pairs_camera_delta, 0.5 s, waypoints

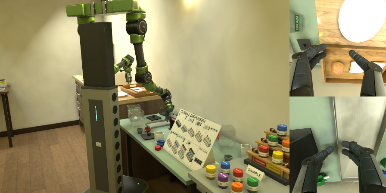R 215 208 2288, 5 97 22, -40 -18 90, 19, tips 0 -19 145, 12 18 147, -12 17 147. L -166 -152 2657, 4 98 22, -38 -19 91, 57, tips 0 38 146, 12 -37 147, -12 -37 147. Base. Camera 1494, -4 -98 -22

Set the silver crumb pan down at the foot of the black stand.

R: position x=-1 y=+23 z=+5 rotation rx=+0.4 ry=+0.0 rz=-0.3 grip=-17 thumb thumb_x=+0 thumb_y=+8 thumb_z=+0 index index_x=+0 index_y=-9 index_z=+0 middle middle_x=+0 middle_y=-9 middle_z=+0 | L: position x=+0 y=+0 z=+0 grip=+1 thumb thumb_x=+0 thumb_y=+0 thumb_z=+1 index index_x=+0 index_y=+0 index_z=+0 middle middle_x=+0 middle_y=+0 middle_z=+0 | base forward=+0 left=+0 turn_left=+0.0
